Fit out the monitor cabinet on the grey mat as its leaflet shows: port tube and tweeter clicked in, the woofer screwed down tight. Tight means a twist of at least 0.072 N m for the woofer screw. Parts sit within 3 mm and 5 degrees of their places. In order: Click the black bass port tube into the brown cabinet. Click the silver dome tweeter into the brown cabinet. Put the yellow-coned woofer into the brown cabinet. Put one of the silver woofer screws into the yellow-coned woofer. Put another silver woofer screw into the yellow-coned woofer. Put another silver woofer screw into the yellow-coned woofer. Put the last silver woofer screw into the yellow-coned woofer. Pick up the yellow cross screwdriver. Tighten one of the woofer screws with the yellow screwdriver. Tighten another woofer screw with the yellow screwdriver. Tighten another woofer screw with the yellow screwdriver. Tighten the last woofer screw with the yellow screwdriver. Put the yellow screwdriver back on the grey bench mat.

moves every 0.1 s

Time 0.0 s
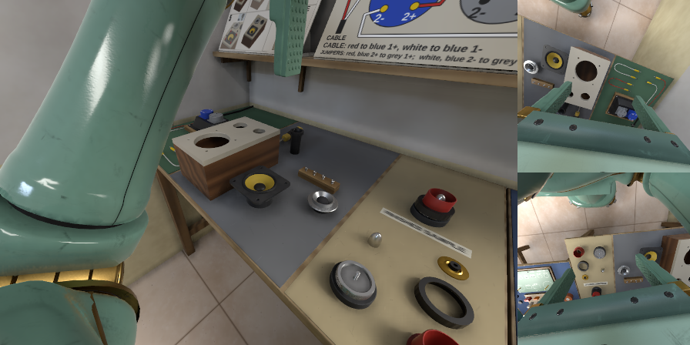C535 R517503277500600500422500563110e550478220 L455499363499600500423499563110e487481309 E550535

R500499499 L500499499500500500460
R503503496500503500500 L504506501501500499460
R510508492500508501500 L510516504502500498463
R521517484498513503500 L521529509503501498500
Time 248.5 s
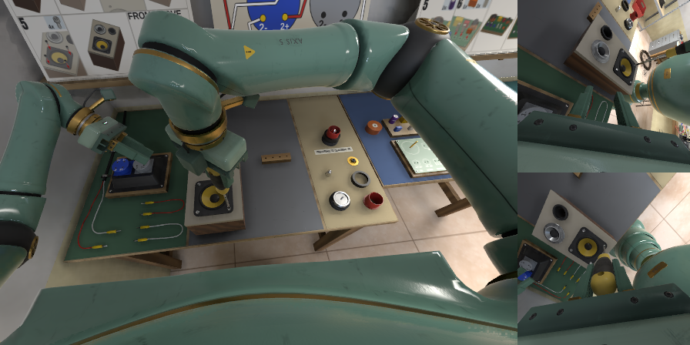C559 R481581296500600500590500457031e550535316 L428603324573566481526447419040e391582264 E495559

R497499501500439500500
R497499500500439500500e499486500
R497499499500439501500
R496499498500439501500
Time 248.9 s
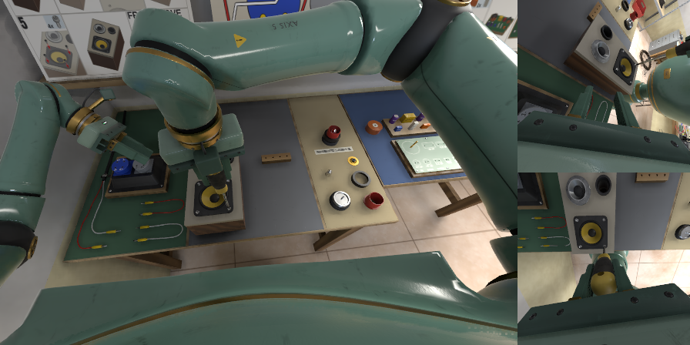C559 R480580296500600500595500533031e549528316 L428603324573566481526447419040e390582264 E495559

R497499497500439500500
R498499496500439500500
R499499496500439500500
R500500496500439500500
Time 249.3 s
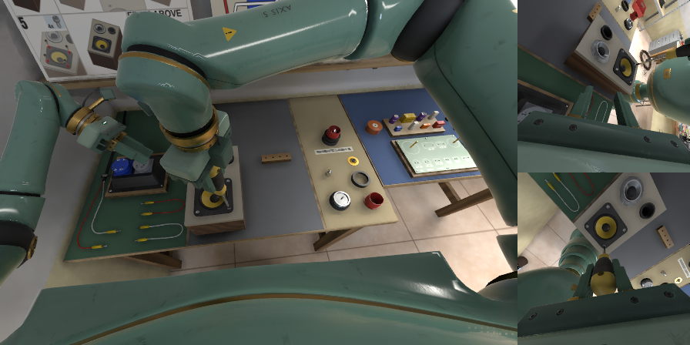C559 R479580294500600500523500597031e548520315 L428602324573566481526447419040e390582264 E495559

R500499496500439500500
R501499496500439500500e499491498
R502499496500439500500
R503500496500439500500
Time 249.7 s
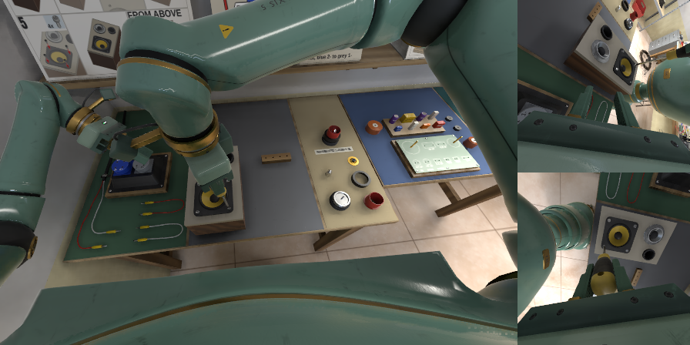C559 R479581293500600500439500579031e548516314 L428602324573566481526447419040e390582264 E495559

R504499497500439499500
R504499498500439499500
R504501499500438500500
R503502499500447500500
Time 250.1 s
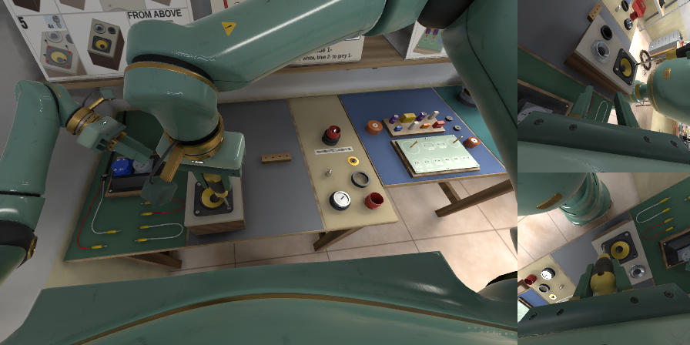C559 R481581292500600500400500502031e549511313 L428602324573566481526447419040e390582264 E495559

R501502499500489499500
R498502500500533500500e498510503
R496502501500556500500
R497501502500561500500
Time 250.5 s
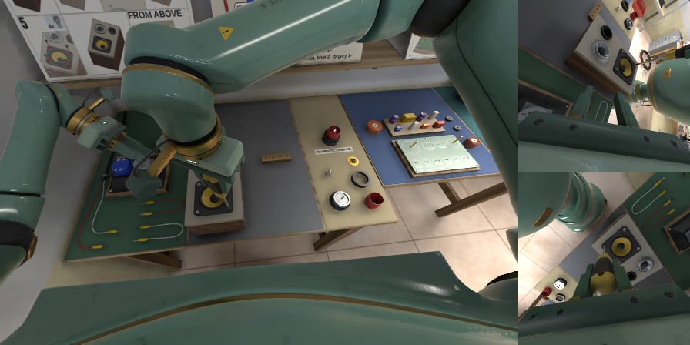C559 R480581292501600500411501546031e548513313 L428602324573566481526447419040e390582264 E495559

R497501502500562500500
R498501503500562500500
R499501503501562500500
R499501503501562500500e503516504
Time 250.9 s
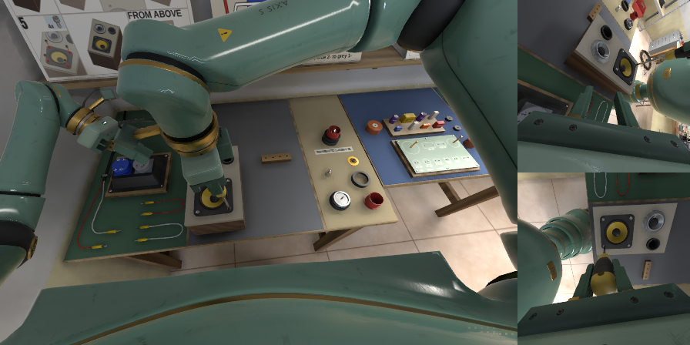C559 R479581293501600500481500598031e548517314 L428602324573566481526447419040e390582264 E495559

R500501504500562500500
R501501504500561500500
R502500503500561500500
R502500502501561500500
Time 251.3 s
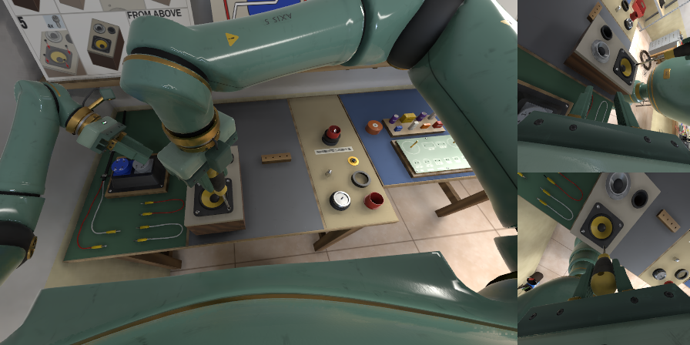C559 R479581295500600499565500576031e548523315 L428602324573566481526447419040e390582264 E495559

R503500502500561500500
R503500502500561500500e504519502
R503500501500562500500
R504500500500561500500
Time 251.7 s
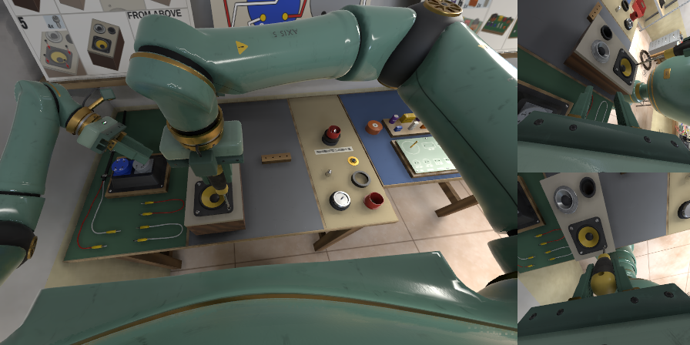C559 R480582296500600499600500497031e550530316 L428602324573566481526447419040e390582264 E495559

R504500499500561501500
R503500498500561500500
R502500497500561500500e499521499
R502501497500561500500
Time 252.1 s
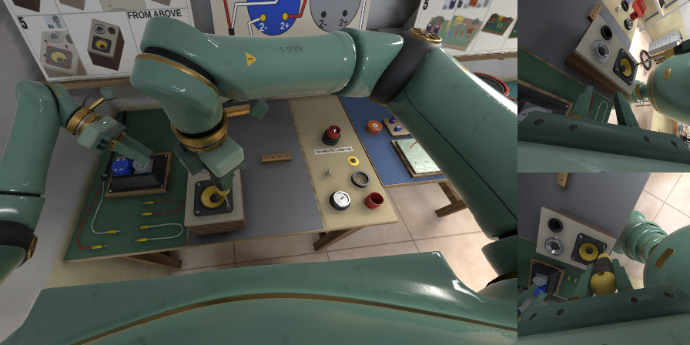C559 R482581295500600500561500421031e550537316 L428602324573566481526447419040e390582264 E495559

R502501497500561501500
R501501497500557501500
R500500498500536501500
R500500499500514501500
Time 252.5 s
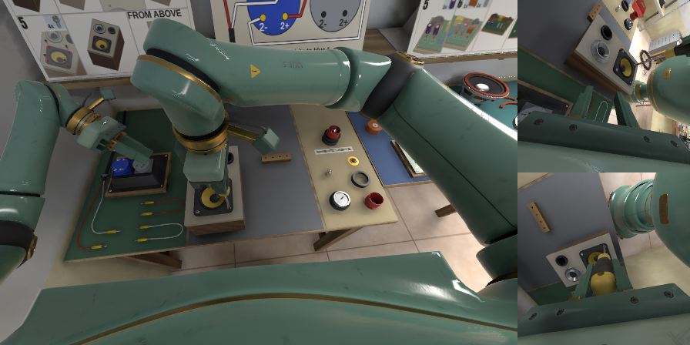C559 R482581294500600500500500400031e549544315 L428602324573566481526447419040e390582264 E495559

hold
hold
R499498499
R499496500500496500500
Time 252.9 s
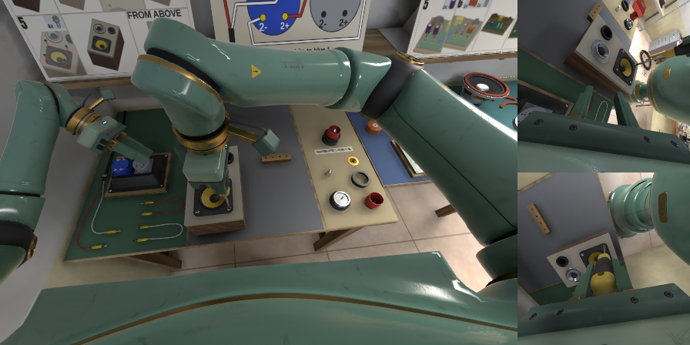C559 R482581294500600500500500400031e549544315 L428602324573566481526447419040e390582264 E495559

R499496501500475500500
R499498502500452501500e503487502
R499499503500441501500
R499499503500440500500
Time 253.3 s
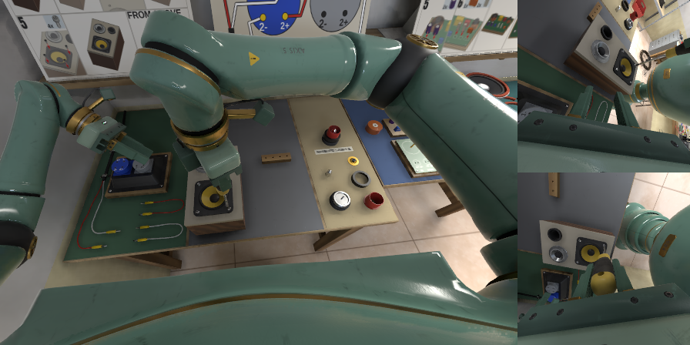C559 R482580295500600500563500422031e550539316 L428602324573566481526447419040e390582264 E495559

R498499503501439500500
R497499502500439500500
R497499500500439500500
R496499499500439500500e497486499
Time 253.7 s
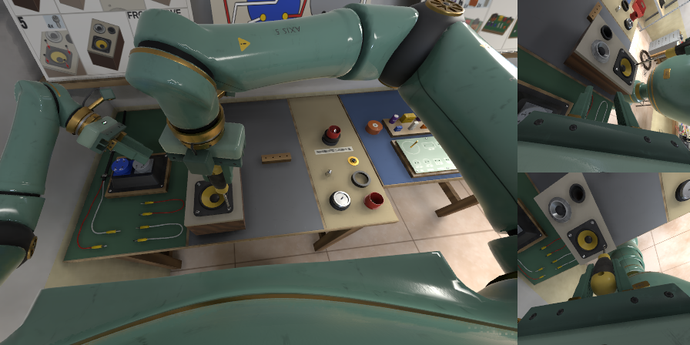C559 R481581296500600500599500489031e550530316 L428602324573566481526447419040e390582264 E495559

R496499499500439501500
R497499498500439500500
R498500497500439500500
R498499496500439500500
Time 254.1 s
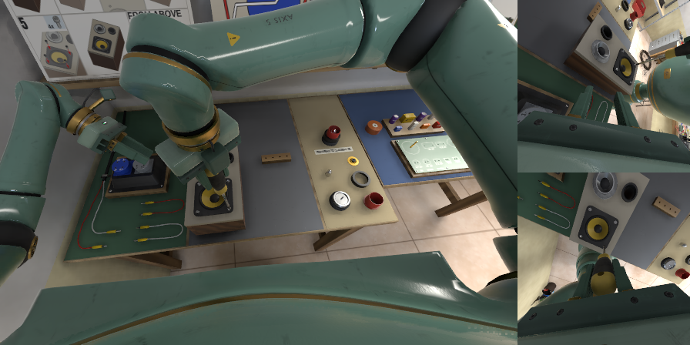C559 R479581295500600500563500578031e549524315 L428603324573566481526447419040e390582264 E495559

R498499496500439500500
R499499496500439500500
R501499496499439500500e499490498
R502499495499439500500e500490498
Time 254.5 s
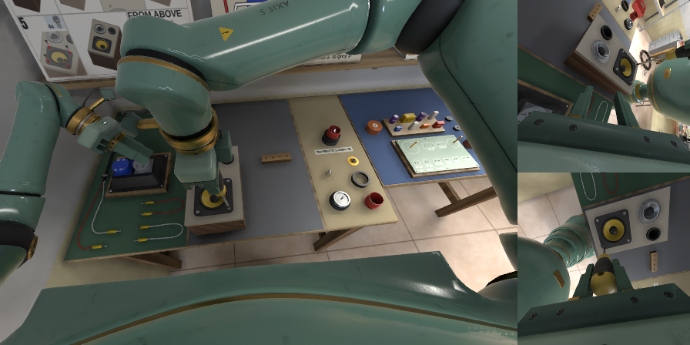C559 R479581293500600500479500598031e548518314 L428603324573566481526447419040e390582264 E495559

R502499496500439500500e501489498
R502499497500439500500e501490498
R503500497500439500500
R504500497500439500500
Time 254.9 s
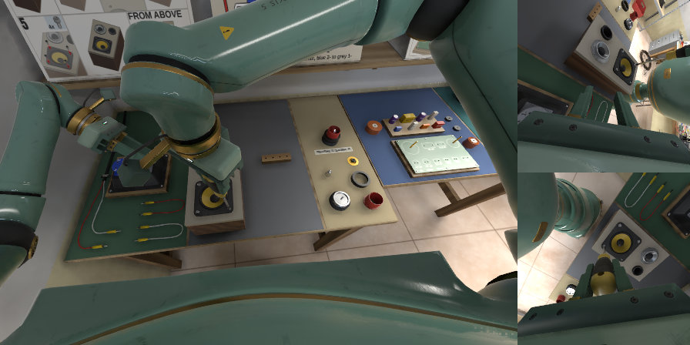C559 R480581292500600500411500545031e548514314 L428603324573566481526447419040e391582264 E495559

R505501498500439500500
R504501499500443500500
R503501500500463499500
hold
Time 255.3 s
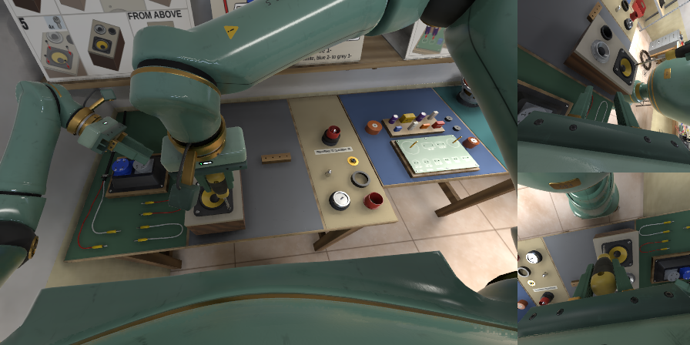C559 R481582292500600500402500480031e549510313 L428603324573566481526447419040e390582264 E495559

hold
R500500499501500500500
hold
hold
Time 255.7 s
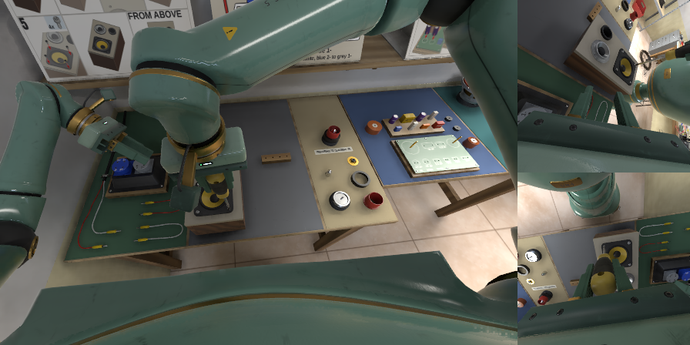C559 R481582292500600501402500480031e549510313 L428603324573566481526447419040e390582264 E495559

R500499500500500500500
hold
R499500500500513500500
R498501500500536500500
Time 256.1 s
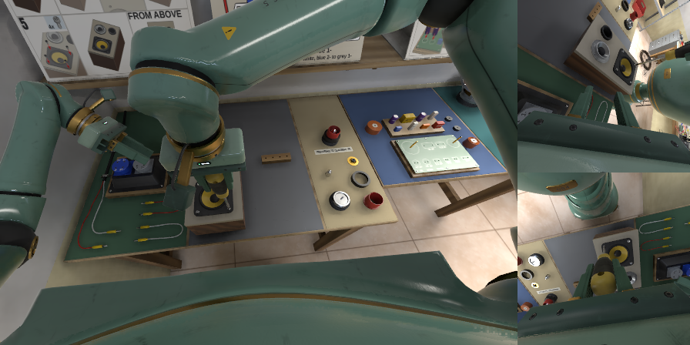C559 R481582292500600500400500494031e548510313 L428603324573566481526447419040e390582264 E495559

R497502500500552500500
R497501501500558500500e499512503
R497501502500559500500
R497501502501560501500
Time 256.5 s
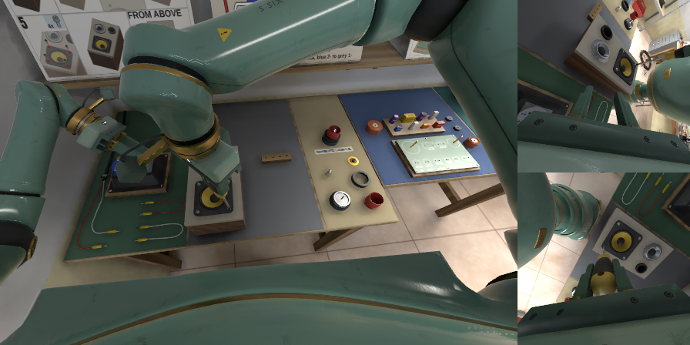C559 R479582292501600500429501570031e548514313 L428602324573566481526447419040e390582264 E495559

R498501503501560501500
R499501503501560500500e500515503
R499501504500560500500
R500501504500559501500
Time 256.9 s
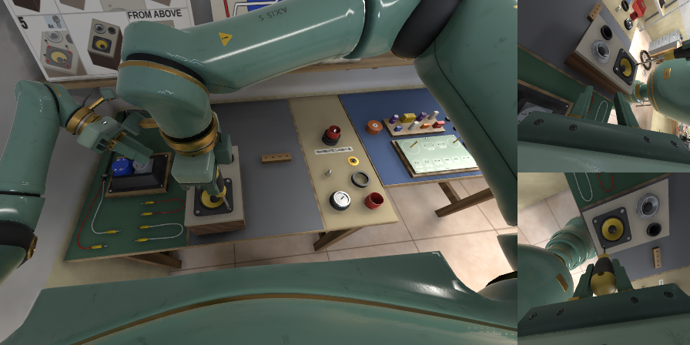C559 R479582294501600500498500600031e547519315 L428602324573566481526447419040e390582264 E495559

R501501504500559501500
R502501503501560501500
R502501503500560500500
R503501503500559500500e503519502
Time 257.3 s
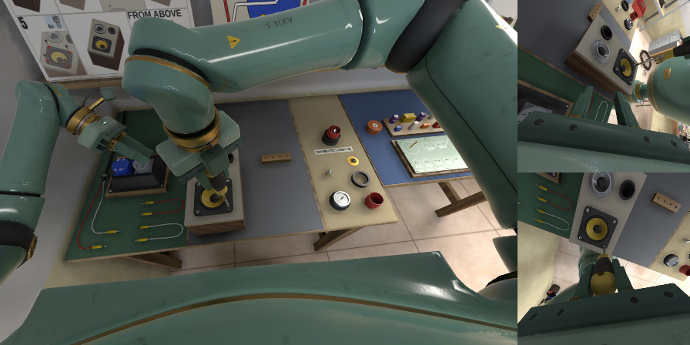C559 R479582295501600499582500558031e549524316 L428602324573566481526447419040e390582264 E495559

R503501502500550501500
R502501501501534501500
R501501500500522500500
R501501500500518500500
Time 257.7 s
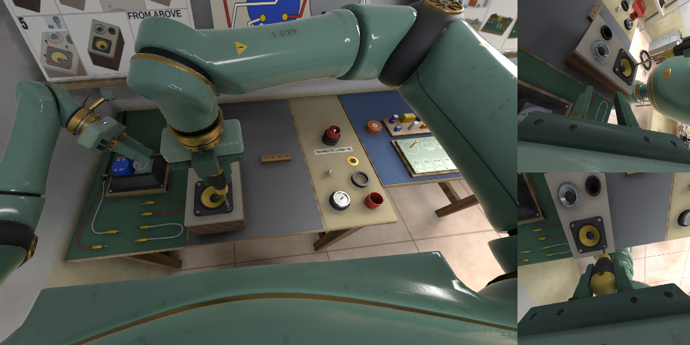C559 R480582296500600499599500514031e549530316 L428603324573566481526447419040e390582264 E495559

R501501500500517500500
R501501500500517501500
R501501500500517501500
R501501500501517500500
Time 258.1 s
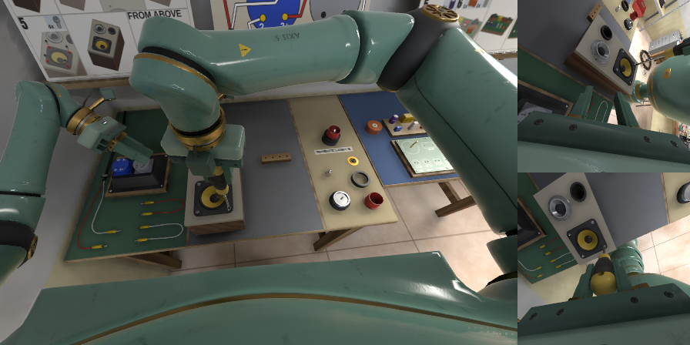C559 R481582296500600499599500488031e550532316 L428603324573566481526447419040e390582264 E495559

R501501500501516500500
R501501500500516500500
R501501500500517501500
R501501499501517501500
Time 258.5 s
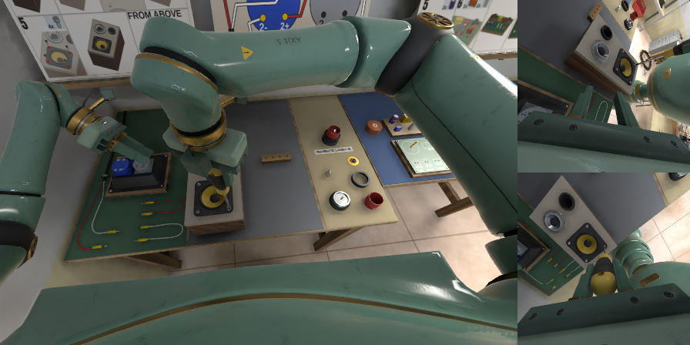C559 R481582296500600499594500467031e550533316 L428603324573566481526447419040e390582264 E495559

R501501499501517501500
R501501500500517500500
R501501500500517500500
R501501499500517501500
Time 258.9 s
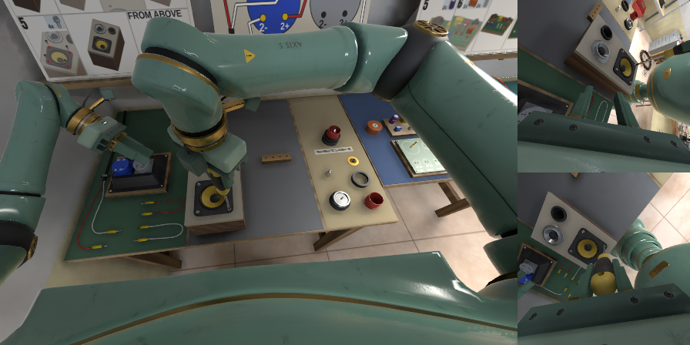C559 R481582296500600499583499444031e550535316 L428603324573566481526447419040e390582264 E495559

R501501499501517501500
R501501499500516500500
R500501500500517500500
R500501499500517500500
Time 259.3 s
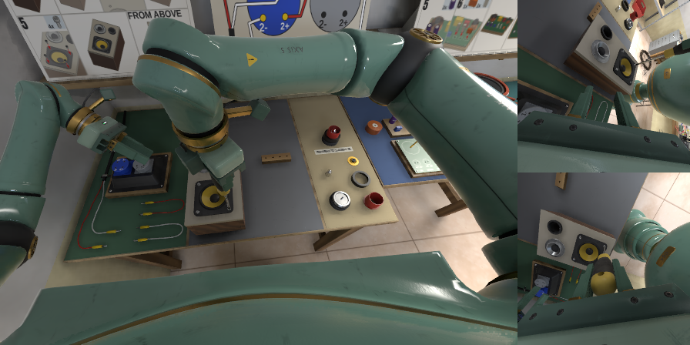C559 R482582295500600500567500425031e550537316 L428603324573566481526447419040e390582264 E495559

R501501499501517501500
R501501499501517501500e500511499
R500501499500517501500
R500501499500517500500
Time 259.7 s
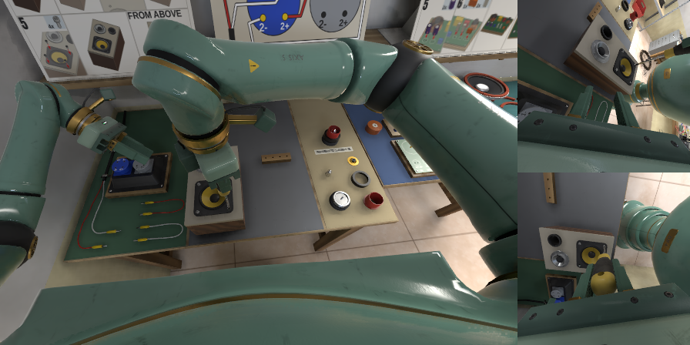C559 R482582295500600500543500410031e550541316 L428603324573566481526447419040e390582264 E495559

R500501499500516501500
R500501499500516501500
R500501499500517501500
R500501499500517501500
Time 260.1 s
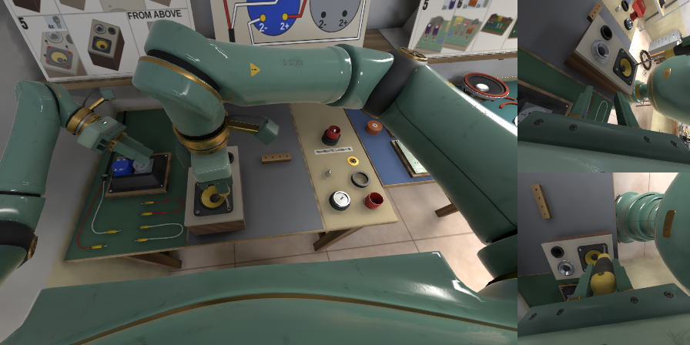C559 R482582294500600500522500403031e549543315 L428603324573566481526447419040e390582264 E495559

R500501499501517501500
R500501499501517500500
R499501499501517500500
R500501499500516501500
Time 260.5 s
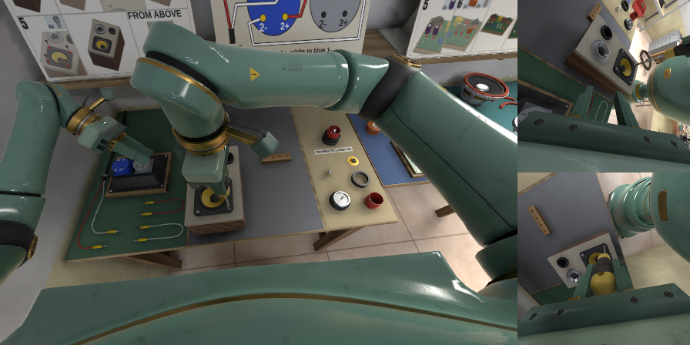C559 R482582294500600500497500400031e549545315 L428603324573566481526447419040e390582264 E495559

R500501499500513501500
hold
hold
hold
R500498500
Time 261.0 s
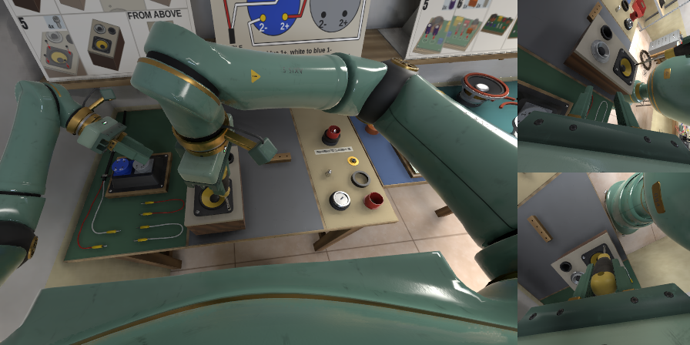C559 R482582294500600500485500401031e549546315 L428603324573566481526447419040e390582264 E495559

R500496500500496501500
R500495501501476501500
R499497502501455500500
R499499503500445500500
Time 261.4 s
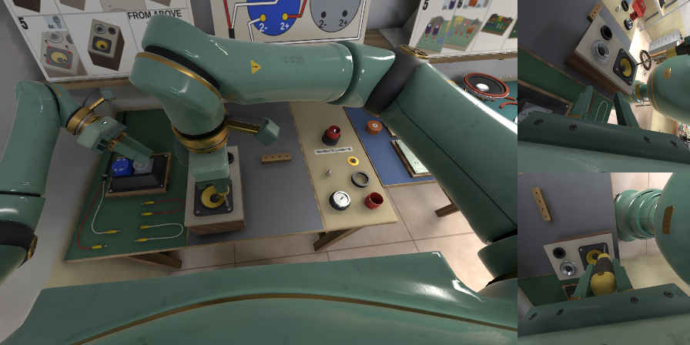C559 R482581295500600501528501404031e549542315 L428603324573566481526447419040e390582264 E495559

R499500503499443500500
R499499503500443500500e501485501
R498499502500443500500
R497499501500443500500
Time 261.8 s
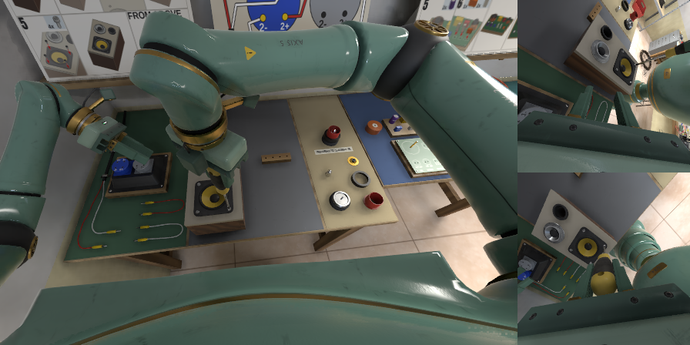C559 R481581296500600500585500448031e550535316 L428603324573566481526447419040e390582264 E495559

R497499501500443500500
R497499500500443500500
R497499499500443501500
R497499498500443501500
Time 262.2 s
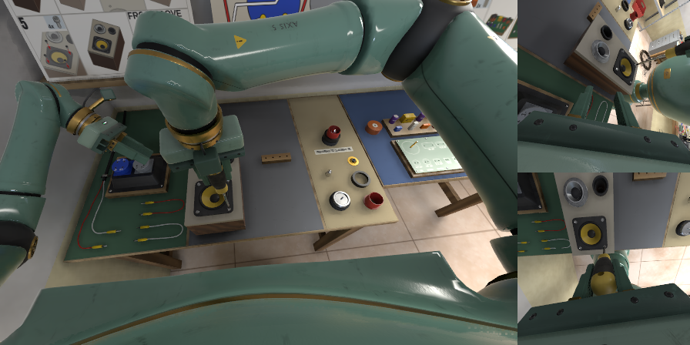C559 R480581296500600500593500538031e550528316 L428603324573566481526447419040e390582264 E495559

R497500497500443500500
R497499497500443500500e496488498
R498499496500443500500
R499501496500443500500
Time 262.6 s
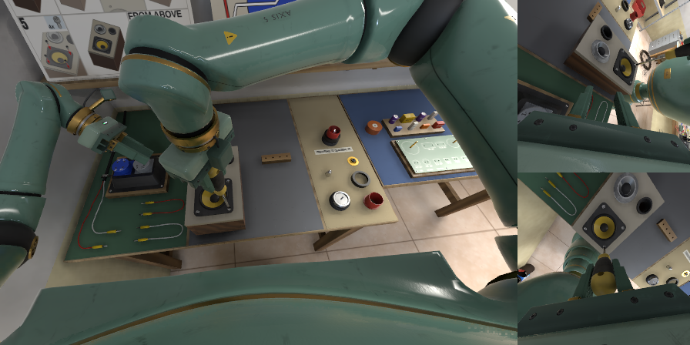C559 R479581294500600500534500594031e548522315 L428603324573566481526447419040e391582264 E495559

R500502496500446500500
R500501498500466500500
R500499499500487500500
hold
